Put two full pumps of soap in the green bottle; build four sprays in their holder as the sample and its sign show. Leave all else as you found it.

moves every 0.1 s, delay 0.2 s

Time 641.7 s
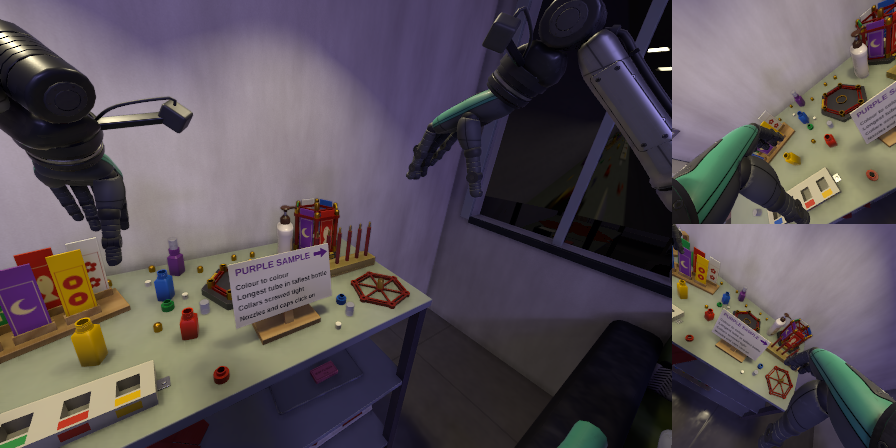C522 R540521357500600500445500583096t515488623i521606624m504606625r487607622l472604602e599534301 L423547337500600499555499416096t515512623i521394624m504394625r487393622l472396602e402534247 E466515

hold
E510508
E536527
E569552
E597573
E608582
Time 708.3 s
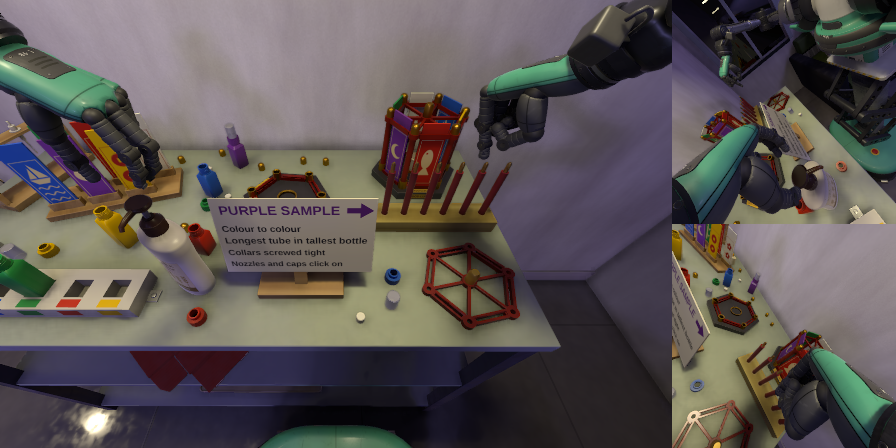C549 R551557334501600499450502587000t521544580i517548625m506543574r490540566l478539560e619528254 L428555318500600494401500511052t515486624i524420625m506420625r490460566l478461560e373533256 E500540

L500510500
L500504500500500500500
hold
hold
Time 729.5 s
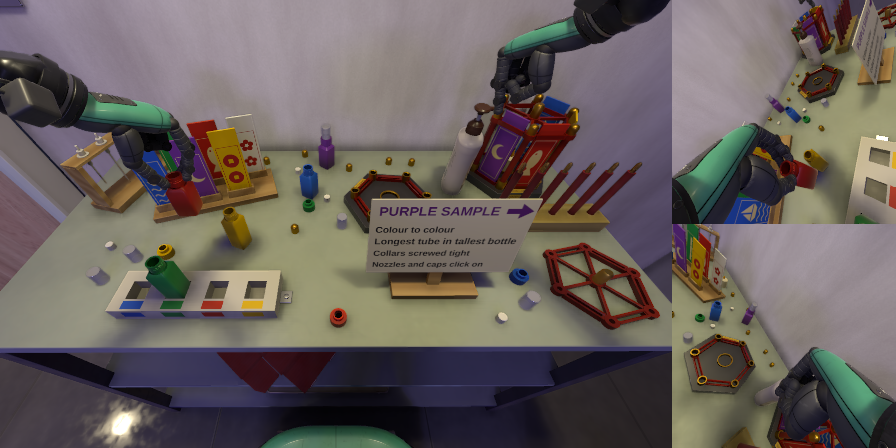C549 R566554363500600500451500587000t521544580i517548625m506543574r490540566l478539560e607527268 L434567333500600500436500423015t516470624i524440625m507440625r490458556l478458551e366533248 E500540

B500561499
B501558499
B500554500
B500550500
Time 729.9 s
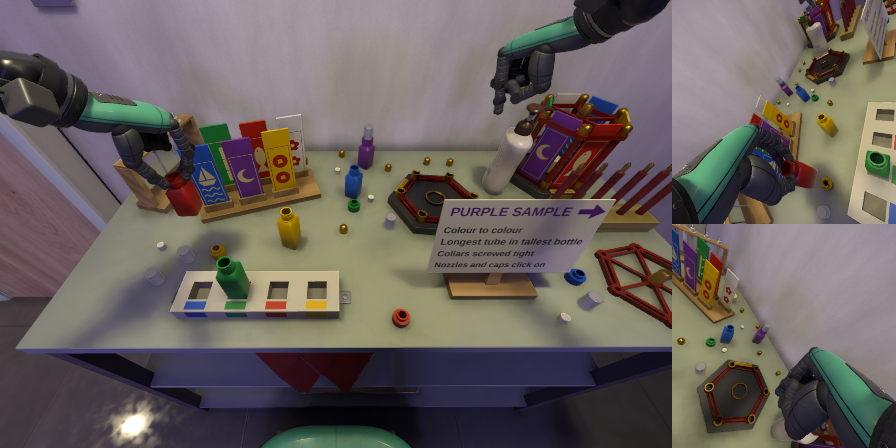C549 R567554363500600500451500587000t521544580i517548625m506543574r490540566l478539560e608527268 L434567333500600500436500423015t516470624i524440625m507440625r490458556l478458551e367533248 E500540

B500545500
B501540499
B500534500
B500528500
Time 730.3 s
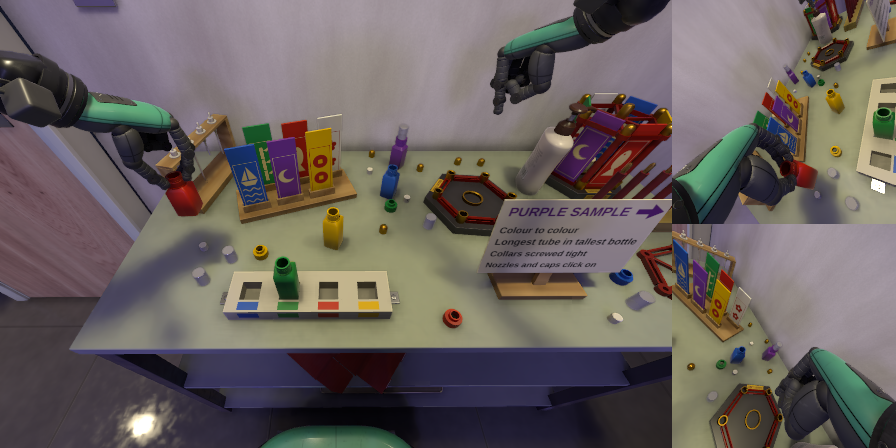C549 R567554363500600500451500587000t521544580i517548625m506543574r490540566l478539560e609527268 L434567333500600500436500423015t516470624i524440625m507440625r490458556l478458551e369533248 E500540

B500521500
B500514499
B500507500
hold
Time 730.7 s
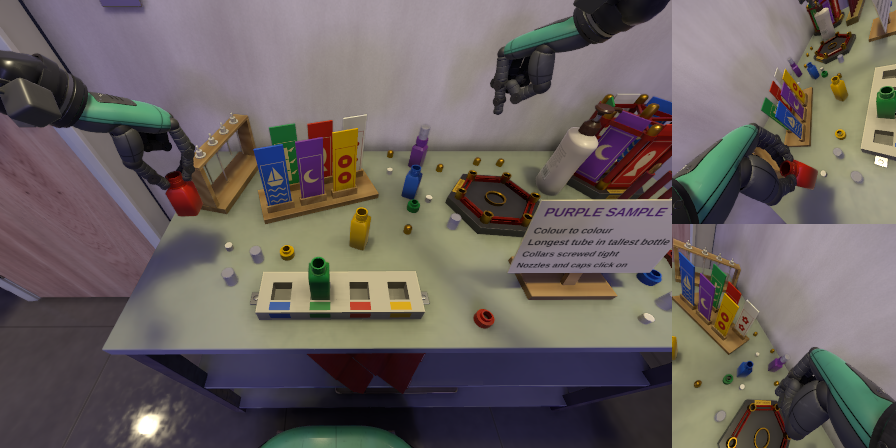C549 R567554363500600500451500587000t521544580i517548625m506543574r490540566l478539560e611527268 L434567333500600500436500423015t516470624i524440625m507440625r490458556l478458551e370533248 E500540

hold
hold
hold
hold
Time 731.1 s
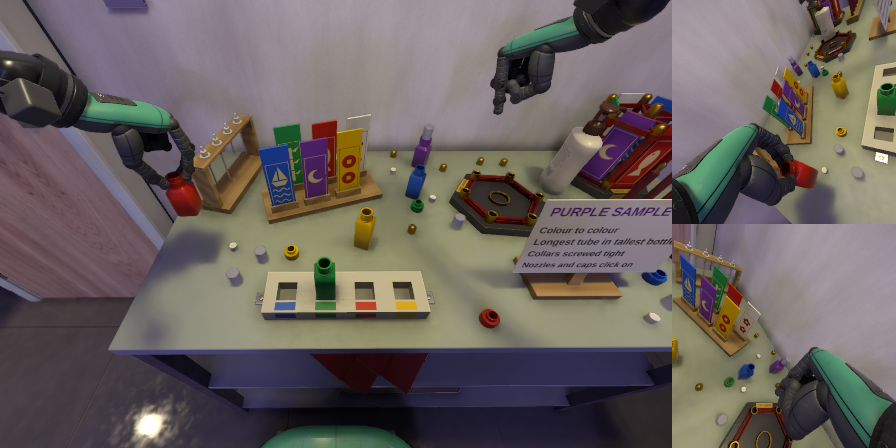C549 R566554363500600500451500587000t521544580i517548625m506543574r490540566l478539560e610527268 L434567333500600500436500423015t516470624i524440625m507440625r490458556l478458551e370533248 E500540

L513496501
L529492503
L542490503
L548490502
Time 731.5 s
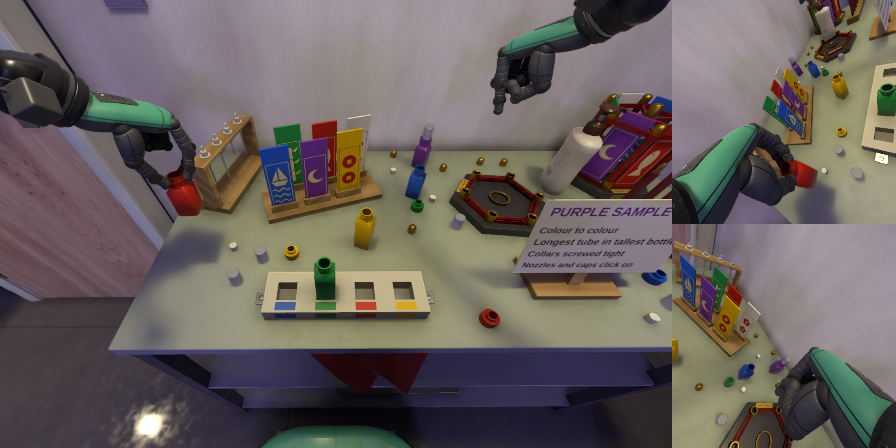C549 R567554363500600500451500587000t521544580i517548625m506543574r490540566l478539560e611527268 L438566334500600500436500423015t516470624i524440625m507440625r490458556l478458551e372532252 E500540

L550492499
L551494495e518494532
L551496491
L551499488
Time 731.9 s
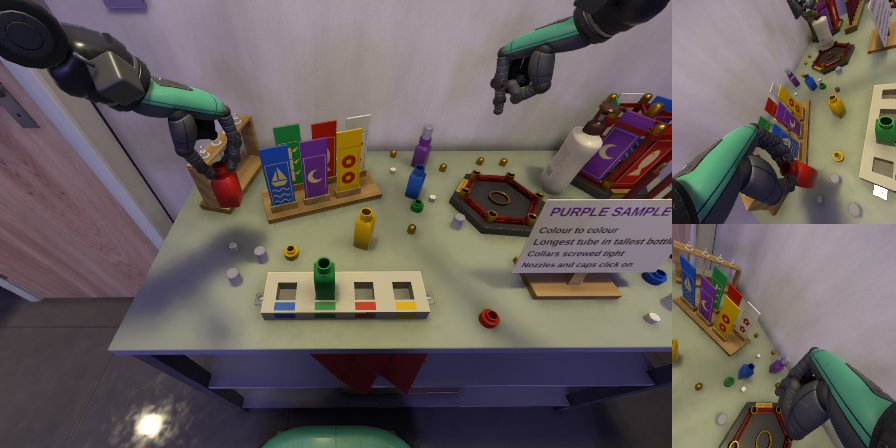C549 R566554363500600500451500587000t521544580i517548625m506543574r490540566l478539560e611527268 L458563334499600500436499423015t516470624i524440625m507440625r490458556l478458551e378531266 E500540

L550502486500500499500
L549503483
L547506479e525496525
L545509476e525495523
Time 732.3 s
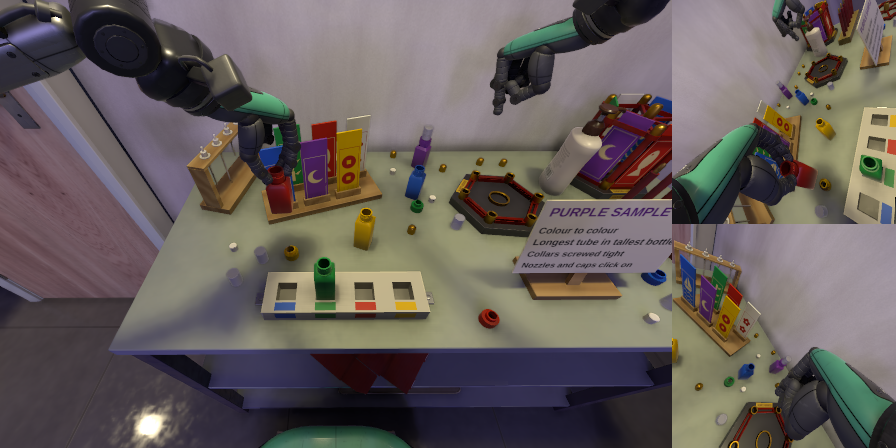C549 R566555363500600500451500587000t521544580i517548625m506543574r490540566l478539560e611527268 L480563329500600500436500423015t516470624i524440625m507440625r490458556l478458551e388530279 E500540

L542512473
L539516470
L534522470
L529528473500499499500
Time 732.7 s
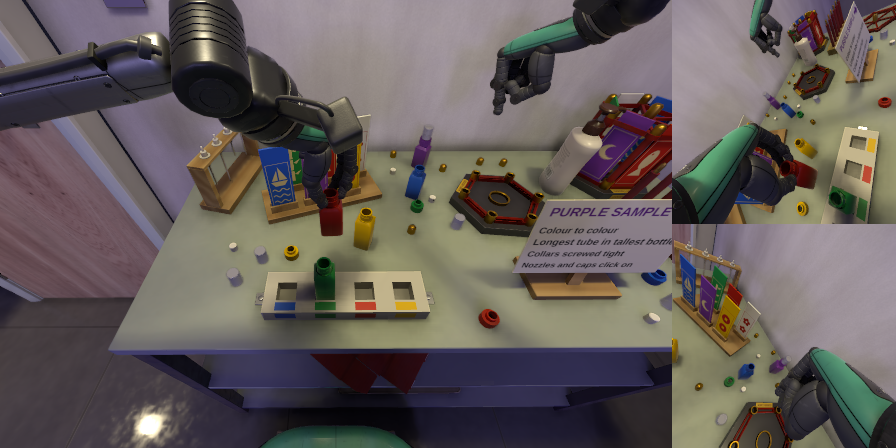C549 R566554363500600500451500587000t521544580i517548625m506543574r490540566l478539560e611527268 L498567318500600500436500423015t516470624i524440625m507440625r490458556l478458551e400529288 E500540

L518537483
L508543492e506518503
L502538498
L500528500
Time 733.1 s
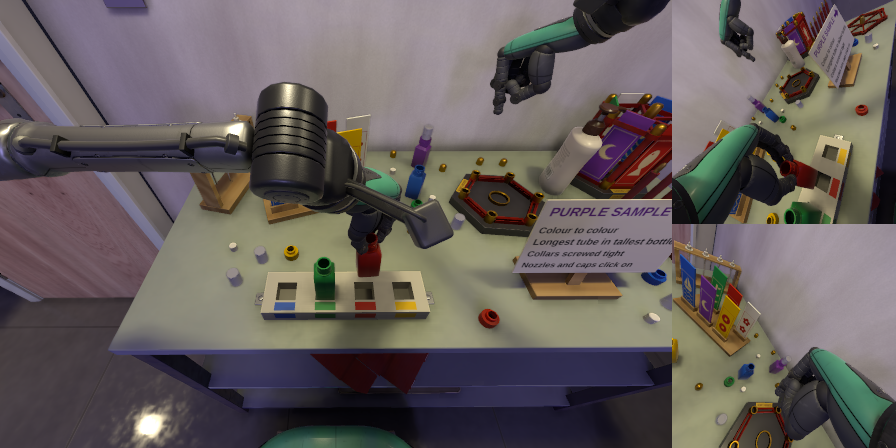C549 R566554363500600500451500587000t521544580i517548625m506543574r490540566l478539560e610527268 L509581308500600500437500422015t516470624i524440625m507440625r490458556l478458551e407536292 E500540

L499515500
hold
hold
hold
